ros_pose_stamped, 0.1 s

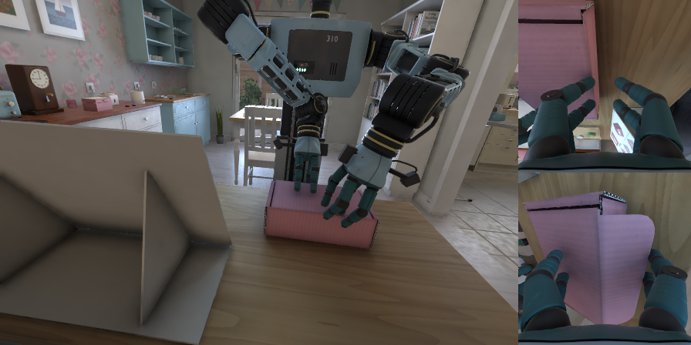R 407 -37 61, 48 -4 -87, -87 7 -49, 112, tips 19 -64 131, 19 65 131, -19 65 131, -19 -64 131. L 563 6 93, -4 -33 -94, 100 -8 -1, 26, tips 19 21 131, 19 -21 131, -19 -21 131, -19 21 131. Base. Camera 958 -128 323, -92 -4 -38, -7 100 5
right_pose: {position: {x: 0.4074, y: -0.0368, z: 0.0606}, orientation: {x: -0.656, y: 0.712, z: -0.185, w: 0.170}}
right_gripper: {position: 0.1117}
right_thumb: {thumb_x: 0.0188, thumb_y: -0.0644, thumb_z: 0.1309}
right_index: {index_x: 0.0186, index_y: 0.0650, index_z: 0.1306}
right_middle: {middle_x: -0.0186, middle_y: 0.0652, middle_z: 0.1305}
right_ring: {ring_x: -0.0186, ring_y: -0.0640, ring_z: 0.1310}
left_pose: {position: {x: 0.5626, y: 0.0057, z: 0.0934}, orientation: {x: 0.722, y: 0.670, z: -0.130, w: 0.111}}
left_gripper: {position: 0.0258}
left_thumb: {thumb_x: 0.0186, thumb_y: 0.0213, thumb_z: 0.1314}
left_index: {index_x: 0.0186, index_y: -0.0207, index_z: 0.1312}
left_middle: {middle_x: -0.0186, middle_y: -0.0213, middle_z: 0.1306}
left_ring: {ring_x: -0.0186, ring_y: 0.0210, ring_z: 0.1310}
base: {forward: 0.0000, left: 0.0000, turn_left: 0.000}

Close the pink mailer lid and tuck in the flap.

right_pose: {position: {x: 0.4128, y: -0.0376, z: 0.0668}, orientation: {x: -0.662, y: 0.717, z: -0.160, w: 0.145}}
right_gripper: {position: 0.1095}
right_thumb: {thumb_x: 0.0188, thumb_y: -0.0643, thumb_z: 0.1310}
right_index: {index_x: 0.0186, index_y: 0.0610, index_z: 0.1316}
right_middle: {middle_x: -0.0186, middle_y: 0.0612, middle_z: 0.1315}
right_ring: {ring_x: -0.0186, ring_y: -0.0636, ring_z: 0.1309}
left_pose: {position: {x: 0.5633, y: 0.0061, z: 0.0828}, orientation: {x: 0.723, y: 0.669, z: -0.130, w: 0.117}}
left_gripper: {position: 0.0313}
left_thumb: {thumb_x: 0.0186, thumb_y: 0.0212, thumb_z: 0.1315}
left_index: {index_x: 0.0186, index_y: -0.0266, index_z: 0.1342}
base: {forward: 0.0000, left: -0.0001, turn_left: 0.000}
